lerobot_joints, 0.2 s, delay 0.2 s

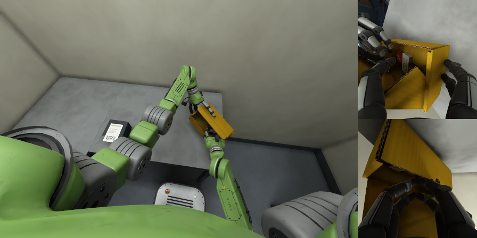R joints -25 -35 7 128 140 50 109, 452 -111 105, 89 7 -46, -7 100 2, 0, tips 19 -6 145, 18 5 147, -18 4 145, -18 -9 146. L joints -13 36 30 28 159 138 14, 548 -41 106, -36 -42 -83, 58 60 -55, 101, tips 18 63 147, 18 -54 149, -18 -95 133, -18 63 147. Torso joints 767. Base. Head 10 58. Camera 99 13 750, 52 9 -85, 17 -98 0
{"right_j1.pos": -24.9, "right_j2.pos": -35.1, "right_j3.pos": 7.4, "right_j4.pos": 128.2, "right_j5.pos": 139.5, "right_j6.pos": 49.5, "right_j7.pos": 108.9, "right_grip.pos": 0, "right_thumb_x.pos": 18.7, "right_thumb_y.pos": -6.2, "right_thumb_z.pos": 145.4, "right_index_x.pos": 18.4, "right_index_y.pos": 5.3, "right_index_z.pos": 146.7, "right_middle_x.pos": -18.4, "right_middle_y.pos": 4.1, "right_middle_z.pos": 145.3, "right_ring_x.pos": -18.4, "right_ring_y.pos": -8.9, "right_ring_z.pos": 146.4, "left_j1.pos": -13.5, "left_j2.pos": 35.5, "left_j3.pos": 30.5, "left_j4.pos": 27.9, "left_j5.pos": 158.8, "left_j6.pos": 137.8, "left_j7.pos": 14.0, "left_grip.pos": 80, "left_thumb_x.pos": 17.6, "left_thumb_y.pos": 62.7, "left_thumb_z.pos": 146.8, "left_index_x.pos": 18.4, "left_index_y.pos": -54.2, "left_index_z.pos": 148.9, "left_middle_x.pos": -18.4, "left_middle_y.pos": -95.0, "left_middle_z.pos": 132.9, "left_ring_x.pos": -18.4, "left_ring_y.pos": 62.6, "left_ring_z.pos": 146.8, "t1.pos": 767.3, "forward.pos": 0.0, "left.pos": 0.0, "turn_left.pos": 0.0, "pan.pos": 10.1, "tilt.pos": 57.9}

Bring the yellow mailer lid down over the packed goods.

{"right_j1.pos": -25.0, "right_j2.pos": -34.6, "right_j3.pos": 7.2, "right_j4.pos": 127.5, "right_j5.pos": 139.0, "right_j6.pos": 49.2, "right_j7.pos": 109.3, "right_grip.pos": 8, "right_thumb_x.pos": 18.7, "right_thumb_y.pos": -15.5, "right_thumb_z.pos": 146.2, "right_index_x.pos": 18.4, "right_index_y.pos": 15.4, "right_index_z.pos": 146.8, "right_middle_x.pos": -18.4, "right_middle_y.pos": 13.2, "right_middle_z.pos": 146.5, "right_ring_x.pos": -18.4, "right_ring_y.pos": -14.1, "right_ring_z.pos": 146.6, "left_j1.pos": -14.9, "left_j2.pos": 34.6, "left_j3.pos": 31.0, "left_j4.pos": 28.2, "left_j5.pos": 156.9, "left_j6.pos": 137.6, "left_j7.pos": 15.4, "left_grip.pos": 67, "left_thumb_x.pos": 18.2, "left_thumb_y.pos": 54.9, "left_thumb_z.pos": 147.5, "left_index_x.pos": 18.4, "left_index_y.pos": -55.1, "left_index_z.pos": 148.8, "left_middle_x.pos": -18.4, "left_middle_y.pos": -83.3, "left_middle_z.pos": 139.8, "left_ring_x.pos": -18.4, "left_ring_y.pos": 53.0, "left_ring_z.pos": 147.8, "t1.pos": 766.8, "forward.pos": 0.0, "left.pos": 0.0, "turn_left.pos": 0.0, "pan.pos": 10.0, "tilt.pos": 57.9}
